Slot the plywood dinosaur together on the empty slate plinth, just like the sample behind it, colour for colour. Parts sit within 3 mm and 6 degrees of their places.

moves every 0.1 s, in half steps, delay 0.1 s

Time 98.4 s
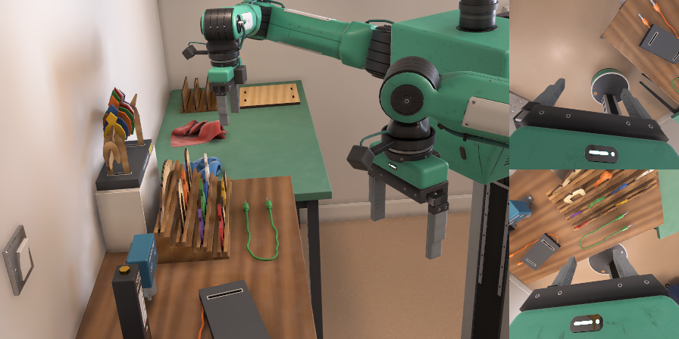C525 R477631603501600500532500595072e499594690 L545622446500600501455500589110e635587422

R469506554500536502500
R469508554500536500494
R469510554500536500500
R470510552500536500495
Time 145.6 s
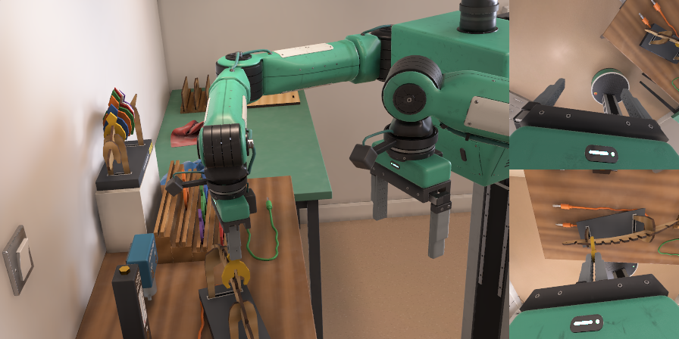C525 R480659496501600501476499597005e488603589 L546622446500600500455500589110e635587422

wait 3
R501498504
R501498506
hold
hold
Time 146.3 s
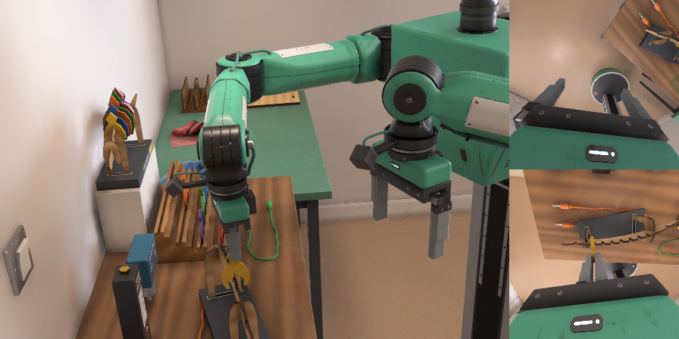C525 R480659496501600501476499597005e487603589 L546622446500600501455499589110e635587422

hold
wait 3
R503514505
R503530505498498500500
R501534504
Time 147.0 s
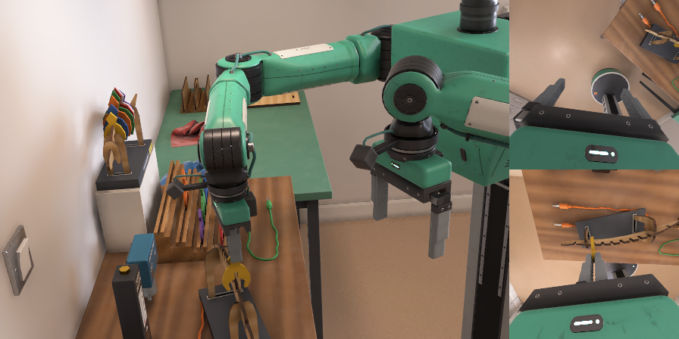C525 R481661496501600501476499597005e487604589 L546622446500600501455499589110e635587422

R501528504
R502524502
R501522504
R501522504
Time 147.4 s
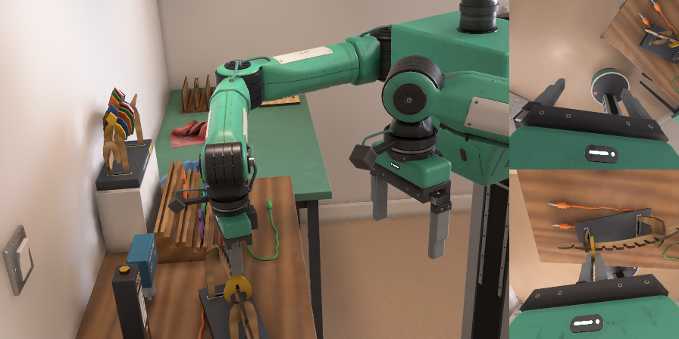C525 R481668496501600500476500597005e487608589 L546622446500600501455499589110e635587422

R502522502
R502518502
R502512502
hold
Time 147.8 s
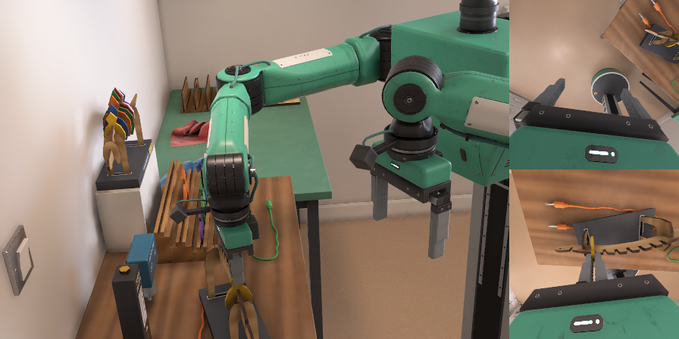C525 R481672496501600500476500597005e487610589 L546622446500600501455499589110e635587422

R501504504
hold
hold
R501500504500500498510
R501498504500500498509
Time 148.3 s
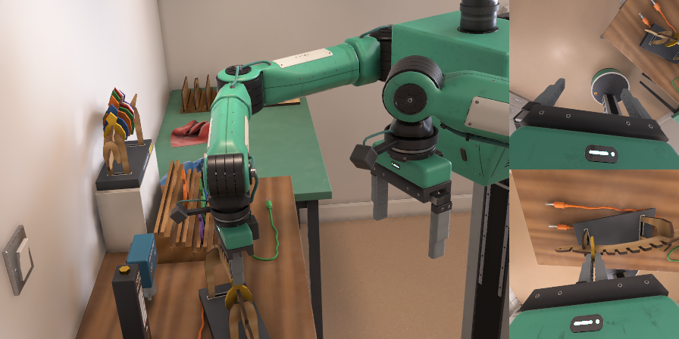C525 R481672497501600500476500597005e487611589 L546622446500600501455499589110e635587422

R502498502500500500500
hold
hold
R501496504
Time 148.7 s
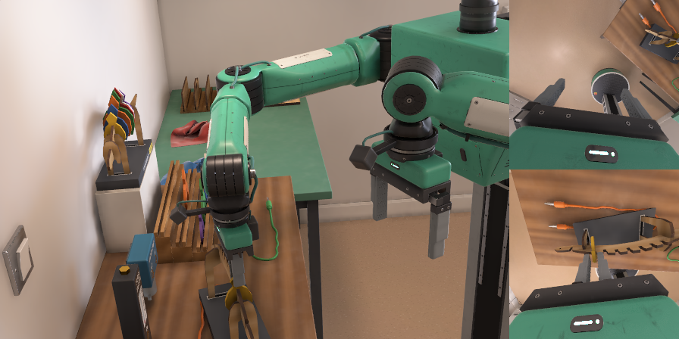C525 R481673496501600500476500597014e487611589 L546622446500600501455499589110e635587422

hold
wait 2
R502482502
R501462504500500500520
R498444514500506500500
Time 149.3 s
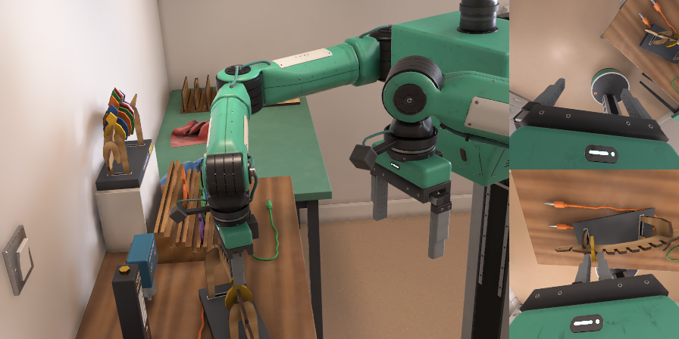C525 R481671497501600501476500597014e487610589 L546622446500600501455499589110e635587422

R494434527500514500500
R489444547500524500500
R486460561500530500500
R483476566500534500500
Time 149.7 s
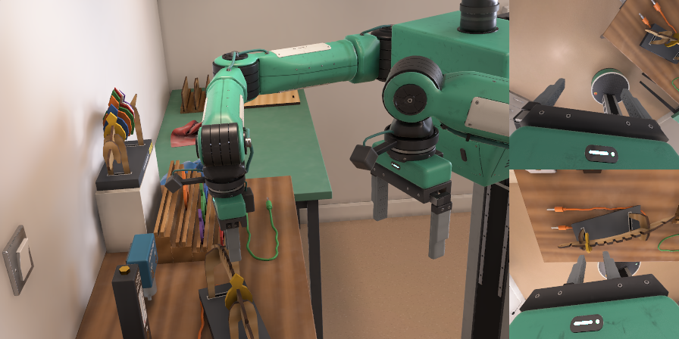C525 R479659502501600500486500599034e485603595 L546622446500600501455499589110e635587422

R483486568500536500500
R483492566500536500500
R483496566500536500500
R483500566502536500500
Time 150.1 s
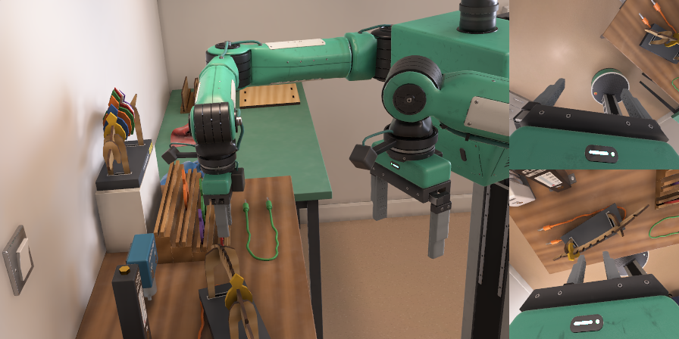C525 R475655516501600500513500599034e481602609 L546622446500600501455499589110e635587422

R483502566502534498500
R483504566500534498500
R483506566500536500500
R483508566500536500500e497500556
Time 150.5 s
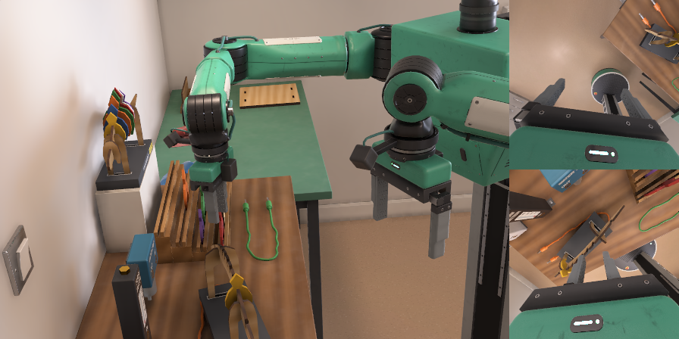C525 R471656530501600500539499592034e479602623 L546622446500600501455499589110e635587422

R483510566500534500500
R483510566500534500500
R483512566500534500500
R481512566500536500500
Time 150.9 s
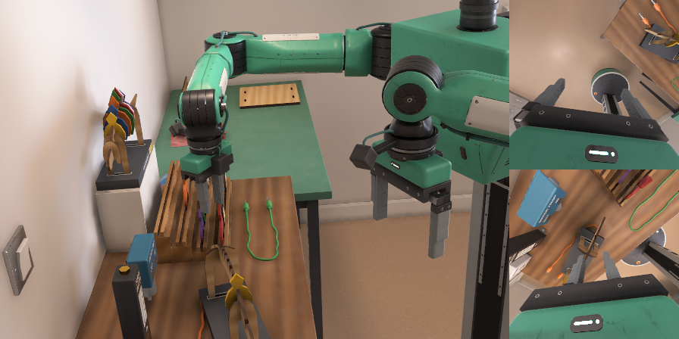C525 R468658545501600500563499578034e479603637 L546622446500600501455499589110e635587422

R481516566502536500500
R483516566502534500500
R483518566500536500500
R484520564500534500500
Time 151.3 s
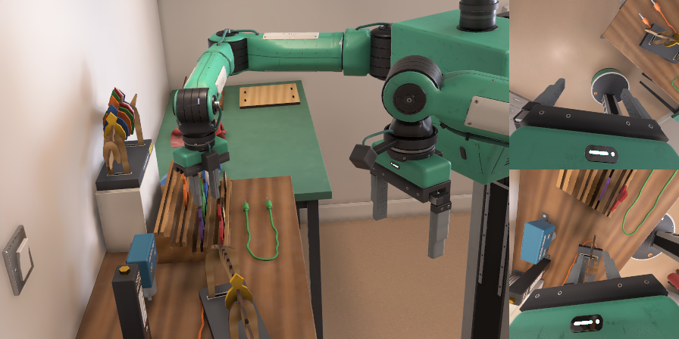C525 R463662559501600501582499558034e480604650 L546622446500600501455499589110e635587422

R484522564500534500500
R484524564500536500500
R484526564500536500500e515506549
R484532564500534500500e517506545
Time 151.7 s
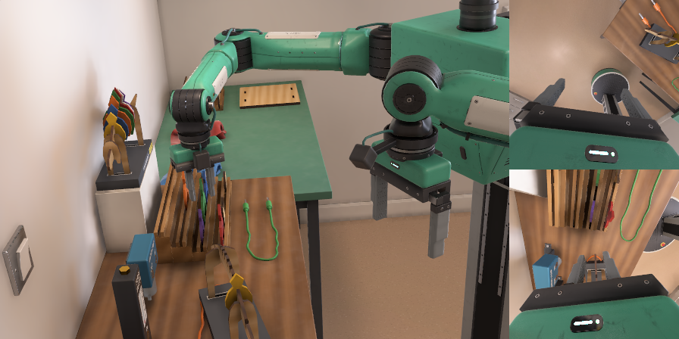C525 R459667573501600500594499533034e484607663 L546622446500600501455499589110e635587422

R484536564500534500500
R485548558500532500500
R488558551500528502500
R493556531500516500500
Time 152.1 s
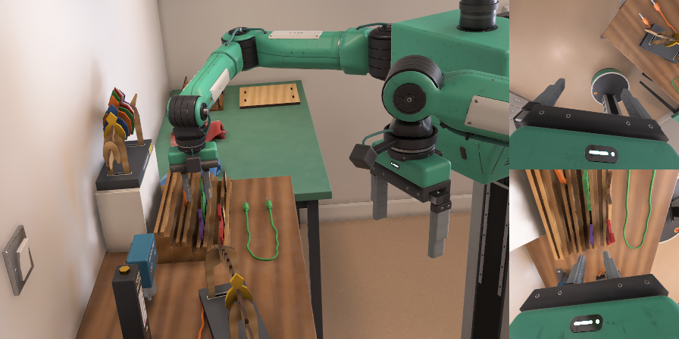C525 R455676587501600500600499507034e488610673 L546622446500600500455500589110e635587422

R498546512
R502532500
R502522498
R502512500
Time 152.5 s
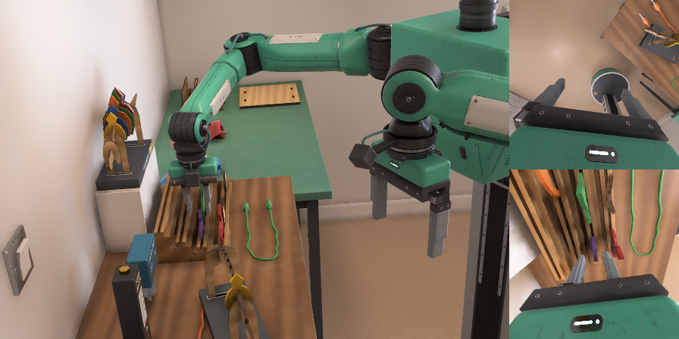C525 R454687591501600500600499500034e489614675 L546622446500600500455500589110e635587422

R502506500
hold
hold
R502498502
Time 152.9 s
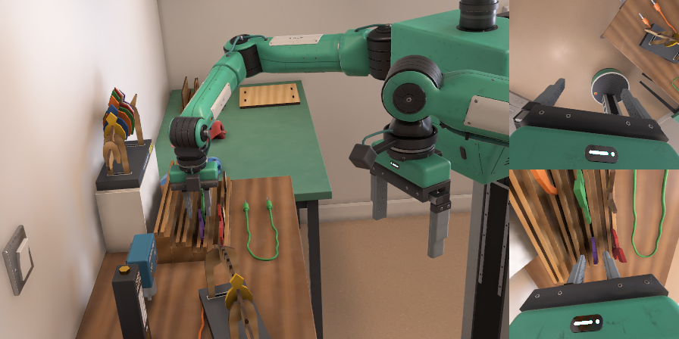C525 R454689591501600500600499500034e489615675 L546622446500600500455500589110e635587422

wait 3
R502500498
hold
hold
R502498500
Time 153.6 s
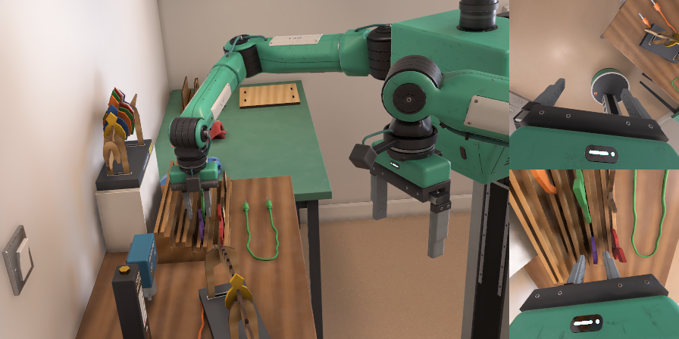C525 R454689591501600500600499500034e489615675 L546622446500600500455500589110e635587422

hold
hold
R504498501
R506496499500502500466
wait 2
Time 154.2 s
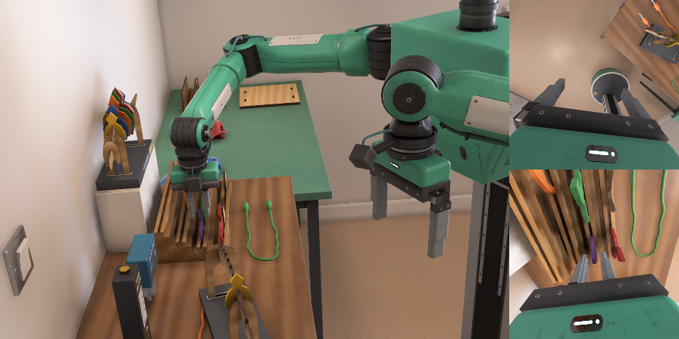C525 R455689590501600500600499500013e489615675 L546622446500600500455500589110e635587422

hold
hold
hold
R504480503
R504458501500498500500
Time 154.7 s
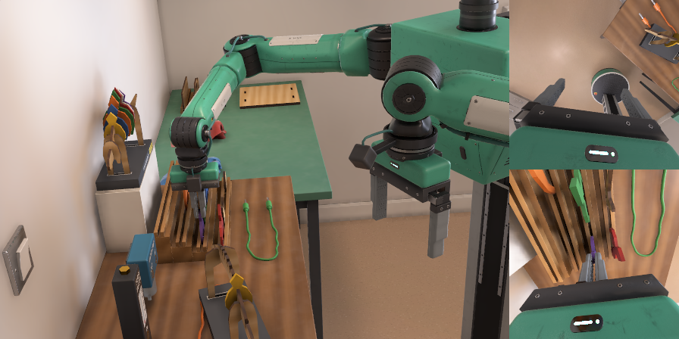C525 R455689590501600500600499500005e489615675 L546622446500600500455500589110e635587422

R506434491500490500500
R509418479500482500500e490466484
R511422467500474500500
R512432461502466500500
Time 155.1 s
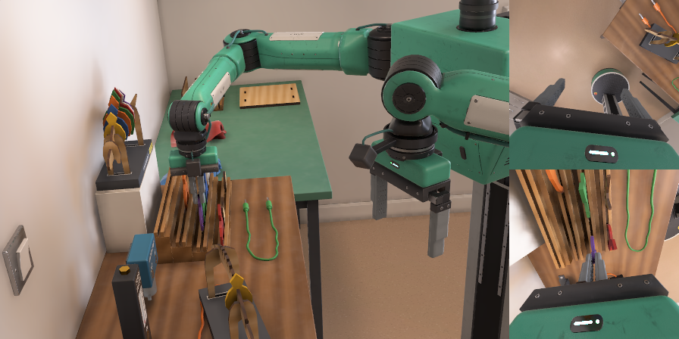C525 R456676588501600500600499507005e488610674 L546622446500600500455500589110e635587422

R513446459502464500500
R513454457500464500500
R515460458498464500500
R514462460500464500500
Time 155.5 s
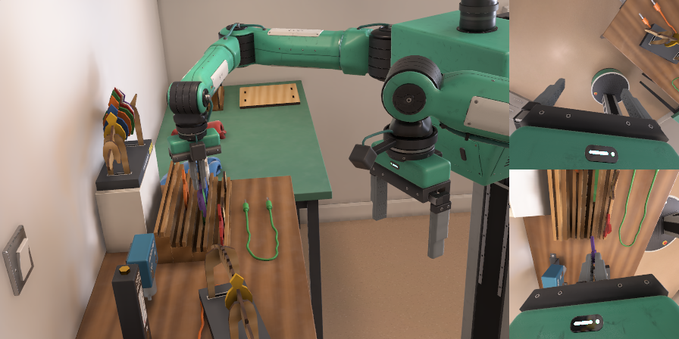C525 R458663579501600501594499533005e485605667 L546622446500600500455500589110e635587422

R514464460500466500500
R514468460500466500500
R514472460500464500500
R513474459500464500500
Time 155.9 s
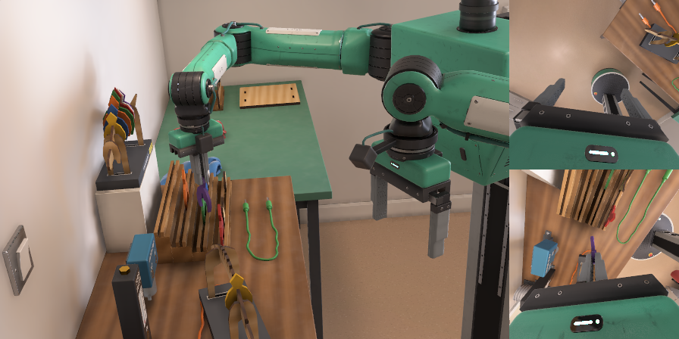C525 R461656569501600501582499558005e483602659 L546622446500600500455500589110e635587422

R513474459498464500500
R515476458498464500500
R514478460500464502500e492486458
R514480460500464502500e493484454
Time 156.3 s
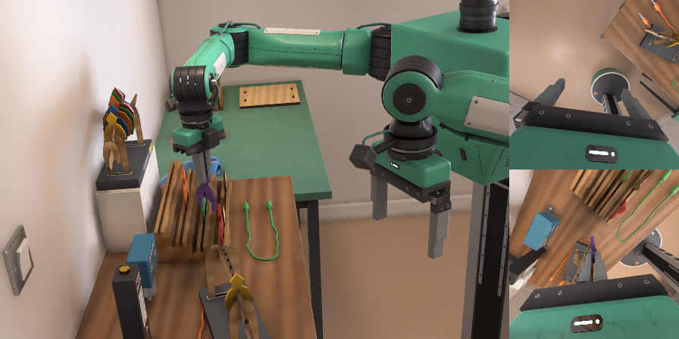C525 R464650560501600500562499578005e481600651 L546622446500600500455500589110e635587422

R514482460500464500500
R514486462500466500500
R512488461500466500500
R513488459500464500500
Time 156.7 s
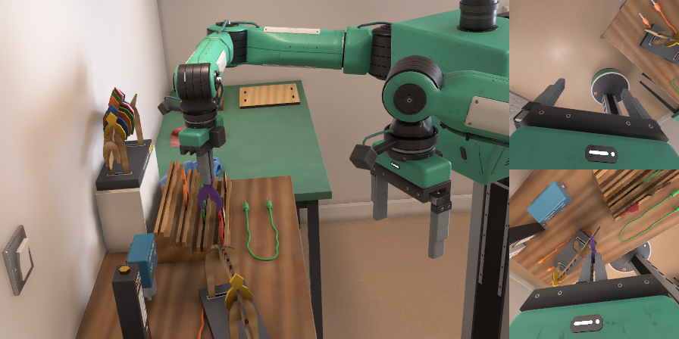C525 R467647550500600501539499592005e479597642 L546622446500600500455500589110e635587422

R514490460500464500500
R514494460500464500500
R514500460498466500500
R514506460498466500500
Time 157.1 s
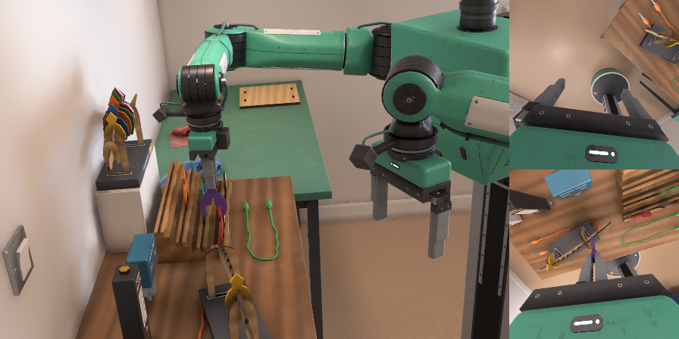C525 R469645541500600501511499599005e479597632 L546622446500600500455500589110e635587422

R512514461500464500500
R512520465500466500500
R510528473500474500500
R507534483500484502500
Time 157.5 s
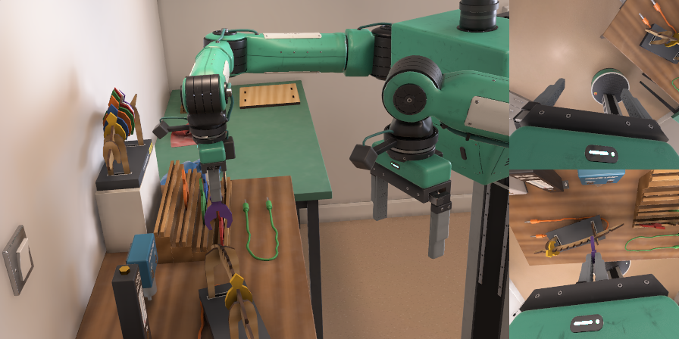C525 R472648531501600501485499599005e479599624 L546622446500600500455500589110e635587422

R503528492498492502500
R502520498498496500500
R502514502
R502508502
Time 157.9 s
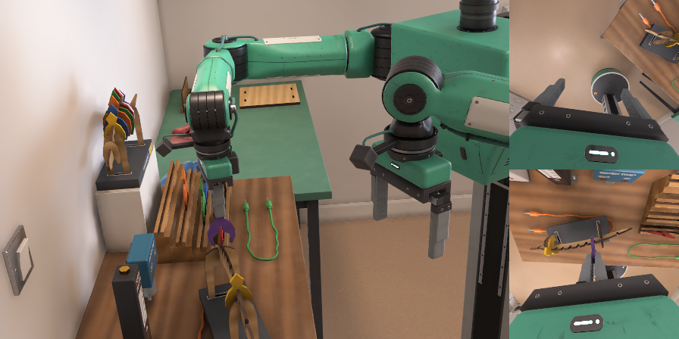C525 R473655528500600501476499597005e479602621 L546622446500600501455499589110e635587422

hold
hold
hold
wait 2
R501498506
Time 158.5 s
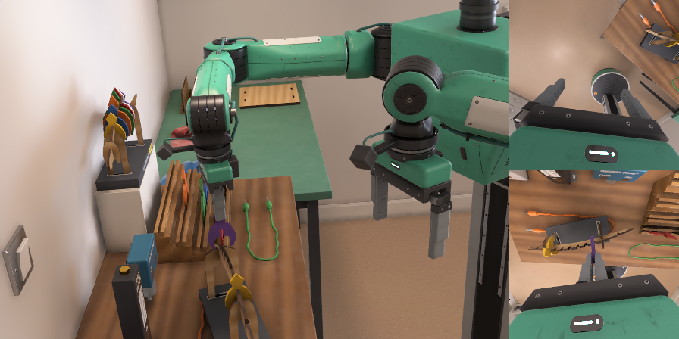C525 R473656528500600501476499597005e479603621 L546622446500600501455499589110e635587422

hold
hold
hold
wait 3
R498514502500498500500
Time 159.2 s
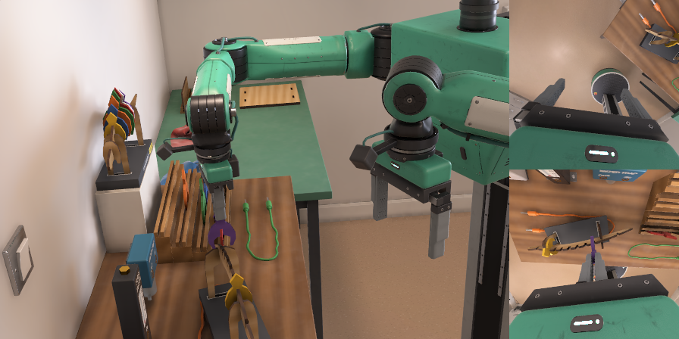C525 R473656529500600501476499597005e479603621 L546622446500600501455499589110e635587422

R496530501
R498534502
R500530502
R499526504500500500500
